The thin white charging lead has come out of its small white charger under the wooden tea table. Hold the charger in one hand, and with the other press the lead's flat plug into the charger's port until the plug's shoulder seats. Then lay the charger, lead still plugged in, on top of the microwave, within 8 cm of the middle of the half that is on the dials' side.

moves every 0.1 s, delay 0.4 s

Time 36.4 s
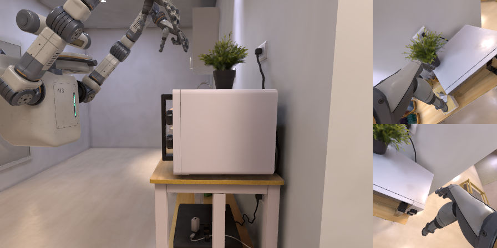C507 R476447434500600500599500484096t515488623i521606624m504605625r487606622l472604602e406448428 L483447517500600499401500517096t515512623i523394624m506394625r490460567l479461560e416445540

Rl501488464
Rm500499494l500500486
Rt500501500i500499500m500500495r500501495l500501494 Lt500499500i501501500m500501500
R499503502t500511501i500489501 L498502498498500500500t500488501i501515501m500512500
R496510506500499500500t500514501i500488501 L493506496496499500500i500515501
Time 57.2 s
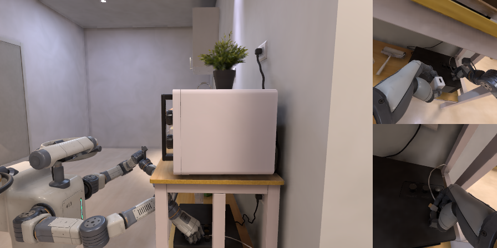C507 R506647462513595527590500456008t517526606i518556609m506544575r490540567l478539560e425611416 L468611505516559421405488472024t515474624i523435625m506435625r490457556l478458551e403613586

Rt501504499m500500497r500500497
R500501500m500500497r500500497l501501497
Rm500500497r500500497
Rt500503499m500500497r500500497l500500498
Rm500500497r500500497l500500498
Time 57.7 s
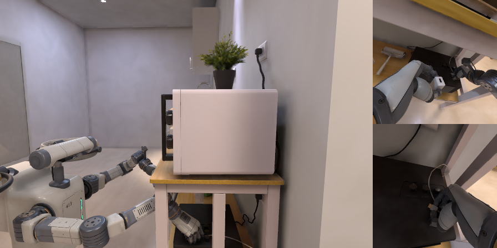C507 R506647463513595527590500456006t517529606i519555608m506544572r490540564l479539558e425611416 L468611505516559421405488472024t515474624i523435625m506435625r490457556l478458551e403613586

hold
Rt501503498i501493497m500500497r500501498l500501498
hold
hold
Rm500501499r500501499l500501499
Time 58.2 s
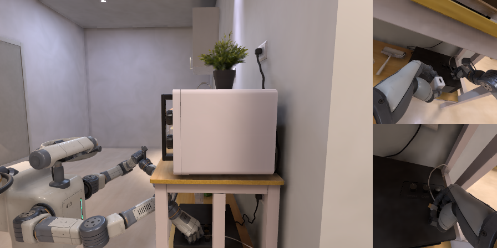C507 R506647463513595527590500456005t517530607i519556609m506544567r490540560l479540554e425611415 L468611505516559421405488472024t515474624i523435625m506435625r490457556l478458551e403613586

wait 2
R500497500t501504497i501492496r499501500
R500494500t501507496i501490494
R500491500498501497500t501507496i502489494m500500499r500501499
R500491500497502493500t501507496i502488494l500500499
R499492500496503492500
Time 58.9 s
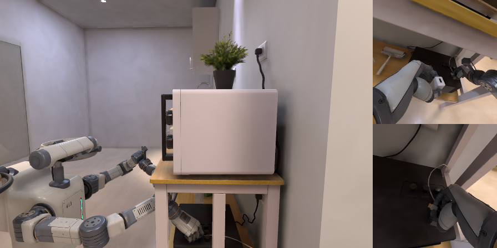C507 R506647463513595527590500456005t517530607i519556609m506545564r490541557l478542552e425611415 L468611505516559421405488472024t515474624i523435625m506435625r490457556l478458551e403613586

R499493501497503493500
R499495501498501495500
hold
hold
hold
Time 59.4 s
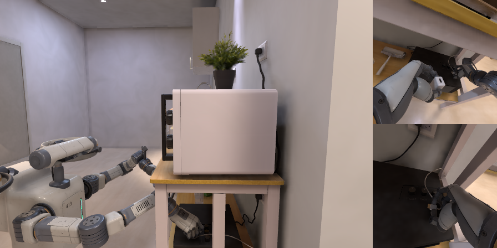C507 R506642463523595522588490453003t517532607i523556610m506545563r490542557l478542551e425608414 L468611505516559421405488472024t515474624i523435625m506435625r490457556l478458551e403613586

R501505499502499504500t500504496i498489493r499501499
R501509499503498507500i498490494
R501510500503498507500t500503497i499490494
R501508501503498506500t500502497
R501506500502498504500
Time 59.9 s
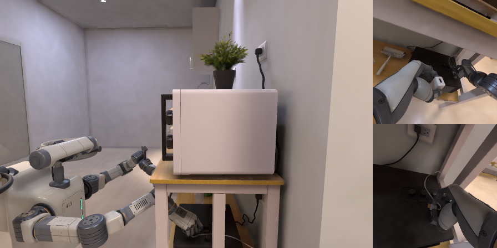C507 R505642463525595521587487453003t517532607i522556610m506545563r490542556l478542551e425609414 L468611505516559421405488472024t515474624i523435625m506435625r490457556l478458551e403613586

R500503499501499502500i502490494
R500501499
Rt499502498
Ri502491495r500500501
hold
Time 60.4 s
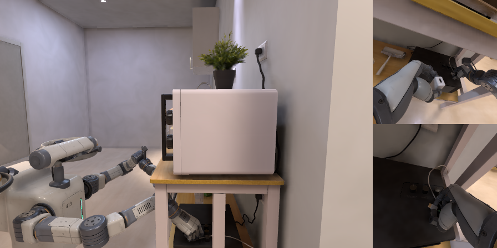C507 R506646463514595526590499456004t517531607i518557610m506545563r489543556l478542551e425610415 L468611505516559421405488472024t515474624i523435625m506435625r490457556l478458551e403613586

Rt499502499i501493497
Rt500501500i500498499r500500499
Rt500499500i499501500
Rt501496500i500503499
Rt500494500i499505499
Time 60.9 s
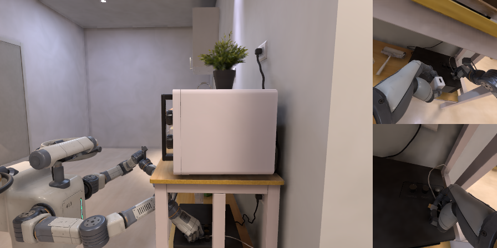C507 R506646462513595527590500456004t517531607i519556610m506545563r490543557l478542551e425610415 L468611505516559421405488472024t515474624i523435625m506435625r490457556l478458551e403613586

Rt500492500i499512498m500499505r500499502l501499504
Rt500497499i499509499m500500506r500498506l500499503 Lt504471490i498517494
Rt501502499i500504499m500500506r500499504l501498506
R500500500500500501500m500500506l500499503
R499500500496502502500m500499505r500498504l500500503
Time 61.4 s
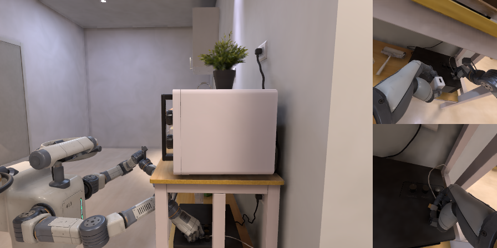C507 R506646463513595527590500456011t517526608i518561609m506545563r490543556l478541551e425610415 L468611505516559421405488472024t515474624i523435625m506435625r490457556l478458551e403613586

R499499500492504503500l501500502
R498500501490504504500t500501500l501500502
R498500500490504504500r500500502
R499501500494503502500l500500501
R500503500r500501501
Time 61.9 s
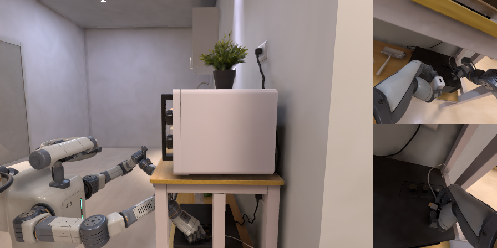C507 R505646462512597523589500454013t518526607i517567608m506543573r490540563l478540557e426609419 L468611505516559421405488472024t515474624i524435625m506435625r490457556l478458551e403613586

R500504500r500501501
R500505500
R500500500
Ri500500499
hold
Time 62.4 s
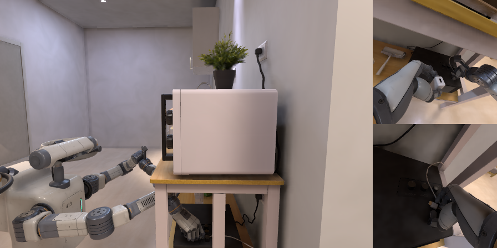C507 R505647462508599511586498450012t518527607i518567608m506543574r490540566l478539559e427608424 L468611505516559421405488472024t515474624i524435625m506435625r490457556l478458551e403613586

hold
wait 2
R500500500500501500500t500505500i500496501
R501501499500503500500
R502501499500504500500i500496501
Ri501495500
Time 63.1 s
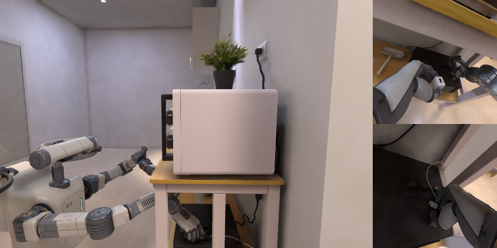C507 R505647462508599511586498450012t518527607i518567607m506543574r490540566l478539559e427607424 L468611505516559421405488472024t515474624i524435625m506435625r490457556l478458551e403613586

Rt500501500i501495500
Rt500501500i501494500
Ri500494500
Rt500501499i500497499
Rt501504498i501495497m500500497r500500497l501500498
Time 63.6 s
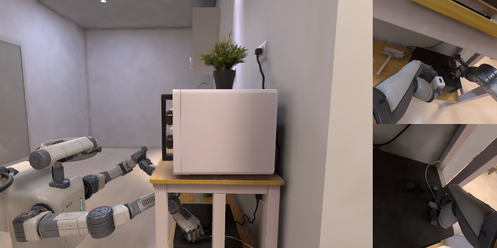C507 R505647462509599511584498446005t518532607i518562608m506543574r490540566l478539559e427607426 L468611505516559421405488472024t515474624i524435625m506435625r490457556l478458551e403613586

R499502501t500505498i501495497
Rm500500497r500500497l501500497
Rm500500497r500500497
Rm500500497l500500498
R500500500t501505498i501494498m500500497r500500497l500500498
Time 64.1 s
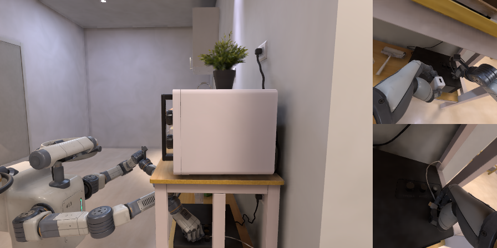C507 R505647462509599511584498446003t518533606i518559608m506543571r490540564l479540558e427607426 L468611505516559421405488472024t515474624i524435625m506435625r490457556l478458551e403613586

R500497500t501506497i501494497m500500497r500500497l500501498
R500493500500500499500m500500497l501501498
R499492500499501495500m500500497r500501497l500501498
R499492500499502491500l500501498
R499493500499502490500m500501498
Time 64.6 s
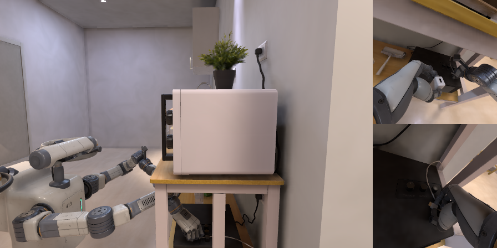C507 R505647462509599511584498446003t518533606i518559608m507543568r490540560l479540555e427607426 L468611505516559421405488472024t515474624i524435625m506435625r490457556l478458551e403613586

R499494500499501492500
R499497500500500495500m500501499r500501499l500501499
hold
hold
Rr499502499
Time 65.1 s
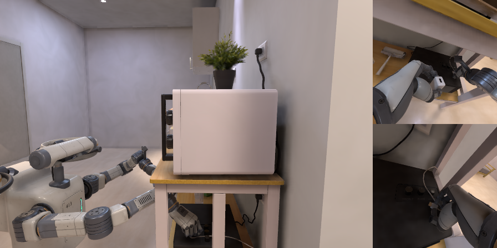C507 R505642462523597509582486445003t518533606i518559608m507544563r490541557l478541552e426606421 L468611505516559421405488472024t515474624i524435625m506435625r490457556l478458551e403613586

R499499501
R495496503498497498500 L498499499500501500500
R490491505496493495500 L497498499500503500500
R485488505494489493500 L496498499499504499500
R481486507493487493500 L495498499499504499500
R480486508493486493500 L494498498499505499500
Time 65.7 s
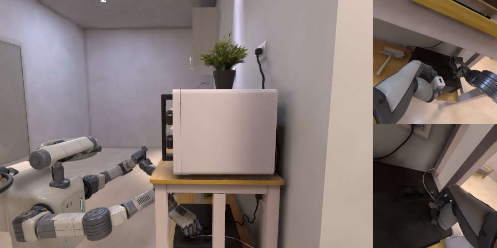C507 R504642462525596509583483446003t518533606i518559608m507545563r489543556l478542551e426605420 L468611505515559421404488473024t515474624i524435625m506435625r490457556l478458551e403613586

R480485508493486492500 L493497497499507499500
R480486508493486492500 L492498497499507500500
R480486508492486492500 L492498497499507500500
R480487507492486492500 L492498497498508499500
R481486507493486492500 L492498497498508499500
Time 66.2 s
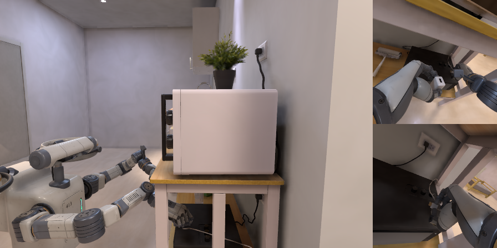C507 R496635466536593504589467467003t518533606i518559608m507545563r489543556l478542551e423602412 L465610504509558419402489481024t515474624i524435625m506435625r490457556l478458551e401613587

R480486508493486492500 L492498497499508499500
R480486508493486492500 L492498497499507499500
R480486507493486492500 L492497497499507499500
R481486506493486492500 L491497497499508500500
R480486507493485491500 L491498497498508500500
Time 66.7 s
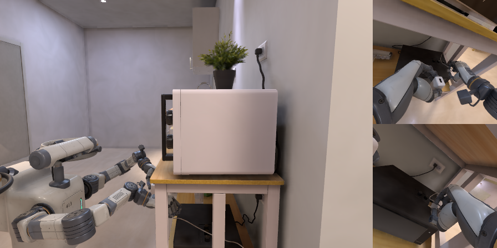C507 R484626470551586502586449500003t518533606i518559608m507545563r489543556l478542551e418597403 L460609502497556417400490497024t515474624i524435625m506435625r490457556l478458551e399613588

R481486507493486492500 L492498497498507500500
R480486507493486492500 L492497497499507500500
R480486507493486492500 L492497496499508500500
R481486507493486491500 L492497496498508500500
R483486507493486491500 L492496497498508500500
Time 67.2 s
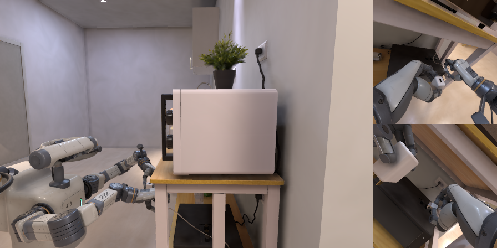C507 R474618474563578506573439530003t518533606i518559608m507545563r489543556l478542551e412594396 L454607500486554417401491511024t515474624i524435625m506435625r490457556l478458551e397613588

R483486506492486492500 L492496497499508500500
R483486506492486492500 L491497497499508500500
R484486506493486491500 L492497497498507500500
R485486506493486491500 L492497497498507500500
R486486505493487491500 L492497496499508500500
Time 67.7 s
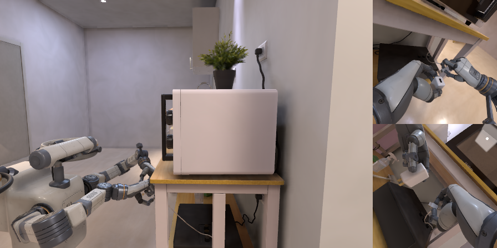C507 R465611478572568512553434553003t518533606i518559608m507545563r489543556l478542551e407592391 L450605499475552418404492525024t515474624i524435625m506435625r490457556l478458551e398614588

R487486505492487491500 L492496496499508500500
R487486505492487491500 L492496497499507501500
R487486505493487490500 L491496497499507501500
R488486504493487490500 L492496496499508501500
R488487504492487491500 L492496496498508501500
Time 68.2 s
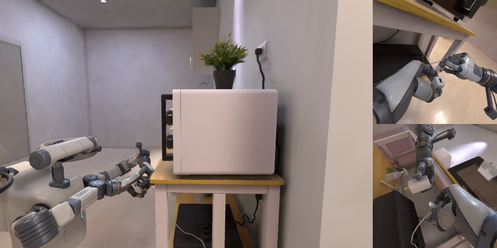C507 R456602482579558523524438575003t518533606i518559608m507545563r489543556l478542551e399588385 L444603497462550422409493540024t515474624i524435625m506435625r490457556l478458551e401614587

R488486505492486491500 L492496497498508501500
R487486505492486490500 L492497497499507501500
R488485505493487490500 L492497496499507501500
R487485505493487491500 L492496496499508501500
R488486505492487491500 L492496497499507500500t502471490m500514494
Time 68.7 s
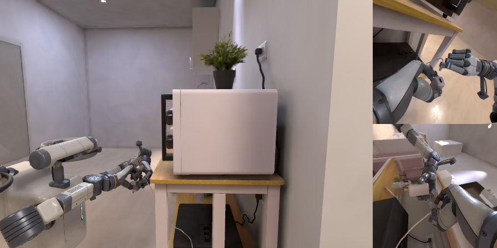C507 R449594485581547535493449586003t518533606i518559608m507545563r489543556l478542551e392583383 L439601495450547427416493553024t515474624i524435625m506435625r490457556l478458551e404615585

R488485505492487490500 L492496497498506500500
R488485505493486490500e482480512 L493497497499506501500
R488486504493486491500e489487509 L494497497499506501500e506498497
R488486504492487491500e491489509 L495497497499505501500
R488486505492488491500 L495498498499505501500
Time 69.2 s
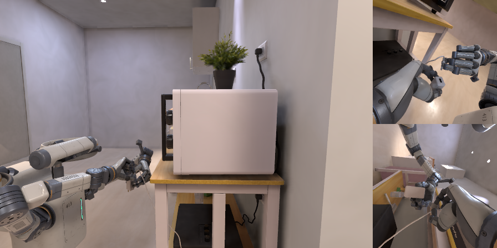C507 R442586488579539548463467587003t518533606i518559608m507545563r489543556l478542551e379569388 L434599494440545434423493564024t515474624i524435625m506435625r490457556l478458551e408616584

R488487505492488491500 L496498498499504500500
R489490504493488491500 L496498498499504500500
R491500504495490493500 L496498498500503500500
R493509503496493495500 L497499499500502500500t504468489i498516495m499516494
R495513502 L498499499500502500500
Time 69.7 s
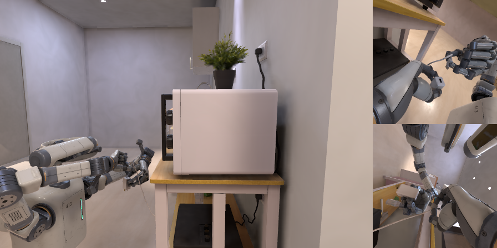C507 R436579491573534560441485580003t518533606i518559608m507545563r489543556l478542551e375564392 L431598493434543439430493571024t514474624i524435625m507435625r490457556l478458551e410616582

R497512501
R499507500
hold
hold
hold
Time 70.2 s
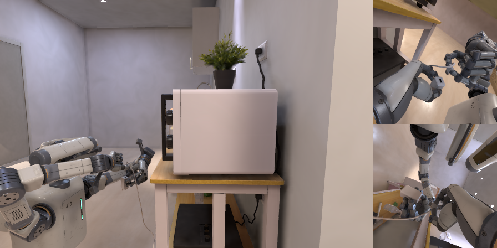C507 R432582493567532566430498572003t518533606i518559608m507545563r489543556l478542551e376563393 L430597492431543442433493574024t515474624i524435626m507435626r490457556l478458551e412616581

hold
hold
hold
hold
hold
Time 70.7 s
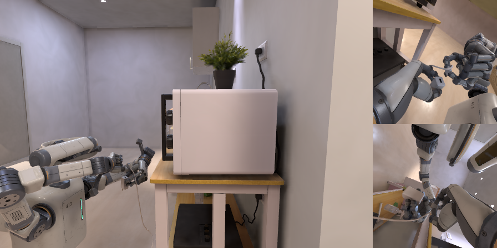C507 R432582493567532566431498572003t518533606i518559608m507545563r489543556l478542551e376564392 L430597492431543442433493574024t514474624i524435626m507435626r490457556l478458551e412616581

hold
hold
hold
hold
R499504501500495497500
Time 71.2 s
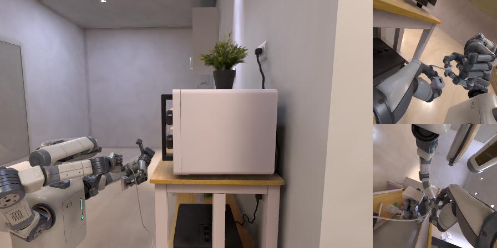C507 R432582493568533566431498572003t518533606i518559608m507545563r489543556l478542551e376564392 L430597492431543442433493574024t515474624i524435626m507435626r490457556l478458551e412616581

R499509503500491494500
R499510502500493495500
R498508501499496497500
R499507500
R500505500500500500500
